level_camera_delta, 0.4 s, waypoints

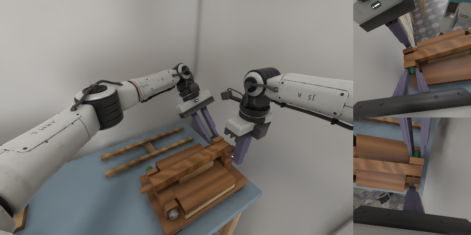R 195 400 352, 0 100 0, 86 0 51, 0. L 132 398 453, 47 79 -39, -83 26 -49, 22. Base. Camera 529, 0 56 83, 100 0 0

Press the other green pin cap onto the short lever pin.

R502500496500500500501 L500500500500499500510 B500500500
